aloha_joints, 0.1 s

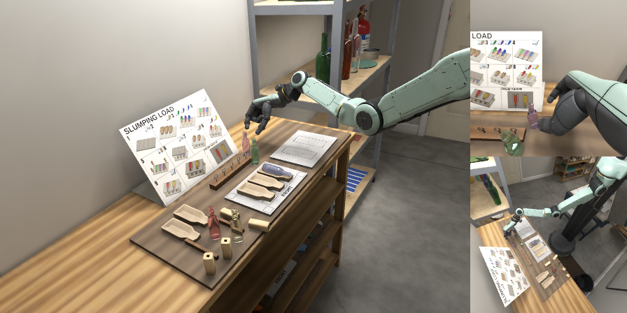R joints 32 44 57 37 -66 -3, 807 -273 119, 24 53 -82, 93 -38 3, 26, tips 20 25 149, 20 89 150, 8 52 90, -14 49 80. Torso joints 672. Base. Camera 219 786 697, 47 -73 -50, -86 -49 -10
[0.554, 0.763, 0.995, 0.645, -1.149, -0.055, 0.23, 0.020, 0.025, 0.149, 0.020, 0.089, 0.150, 0.008, 0.052, 0.090, -0.014, 0.049, 0.080, 0.672, 0.000, 0.000, 0.000]

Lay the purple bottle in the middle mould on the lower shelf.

[0.530, 0.750, 0.951, 0.648, -1.088, -0.072, 0.22, 0.019, 0.025, 0.149, 0.019, 0.087, 0.150, 0.008, 0.053, 0.089, -0.014, 0.049, 0.080, 0.672, 0.000, 0.000, 0.000]
